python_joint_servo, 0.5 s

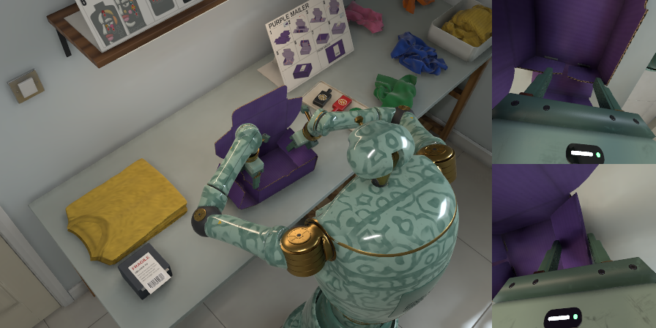R joints 73 34 -70 112 81 -104 105, 532 -105 63, 40 13 -91, 0 -99 -14, 51. L joints 77 29 -64 101 121 -135 26, 499 129 88, 0 0 -100, -100 -2 0, 78. Torso joints 254. Base. Camera -279 664 1422, 50 -34 -80, -56 -83 0
right.servo_j([1.267, 0.595, -1.230, 1.960, 1.418, -1.811, 1.834])
right.gripper.move(0.051)
left.servo_j([1.341, 0.506, -1.123, 1.769, 2.116, -2.354, 0.454])
left.gripper.move(0.078)
torso.move(0.254)
base.move(0.000, 0.000, 0.000)

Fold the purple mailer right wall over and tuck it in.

right.servo_j([1.289, 0.550, -1.305, 1.918, 1.418, -1.924, 1.881])
right.gripper.move(0.048)
left.servo_j([1.325, 0.504, -1.119, 1.771, 2.093, -2.349, 0.446])
